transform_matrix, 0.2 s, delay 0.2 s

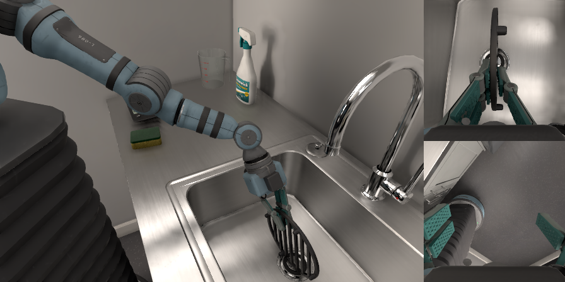R 521 -388 386, 0 0 -100, 0 -100 0, 120. L 589 259 139, 48 -26 -84, -63 -76 -13, 8. Camera 595 -160 686, -32 73 -60, 93 36 -5
right matrix: 1.000 0.000 -0.001 0.521 0.000 -1.000 0.000 -0.388 -0.001 0.000 -1.000 0.386; gripper: 0.120
left matrix: 0.604 -0.634 0.483 0.589 -0.594 -0.762 -0.258 0.259 0.532 -0.132 -0.837 0.139; gripper: 0.008

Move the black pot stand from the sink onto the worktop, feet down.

right matrix: 1.000 0.000 0.000 0.521 0.000 -1.000 0.000 -0.387 0.000 0.000 -1.000 0.386
left matrix: 0.603 -0.631 0.487 0.590 -0.594 -0.763 -0.253 0.260 0.532 -0.137 -0.836 0.141; gripper: 0.000
